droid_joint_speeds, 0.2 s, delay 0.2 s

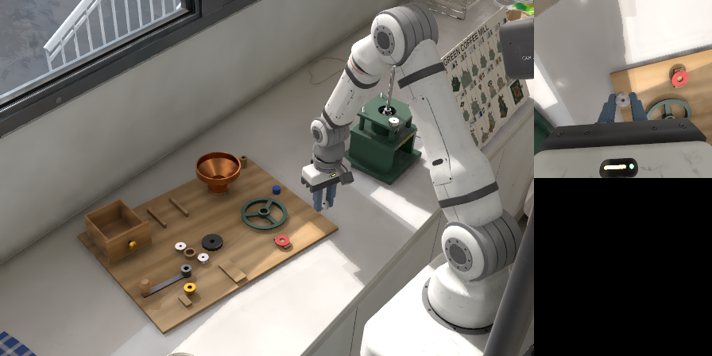R joints 14 38 119 0 24 2, 503 -112 74, 0 0 -100, 27 96 0, 25. Torso joints 536. Base. Camera -281 953 1233, 52 -57 -64, -73 -69 2

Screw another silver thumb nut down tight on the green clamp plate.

[0.31, -0.05, -0.35, 0.01, 0.36, -1.51, 0.98, 0.000, 0.000, 0.000, 0.00]
